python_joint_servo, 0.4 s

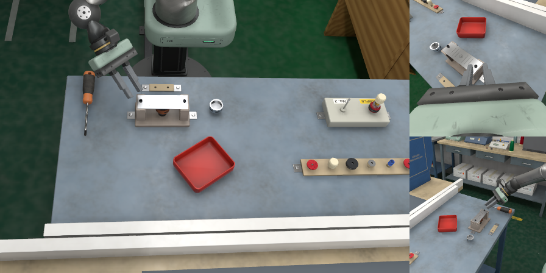R joints 29 15 -6 111 64 60 65, 542 -140 99, 59 52 -62, 67 -74 1, 22. Torso joints 351. Base. Camera 1269 -106 1067, -51 13 -85, 7 99 10
arm.servo_j([0.513, 0.265, -0.103, 1.933, 1.114, 1.044, 1.140])
arm.gripper.move(0.022)
torso.move(0.351)
base.move(0.000, 0.000, 0.000)

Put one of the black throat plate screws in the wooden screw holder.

arm.servo_j([0.481, 0.303, -0.086, 1.910, 1.084, 1.033, 1.155])
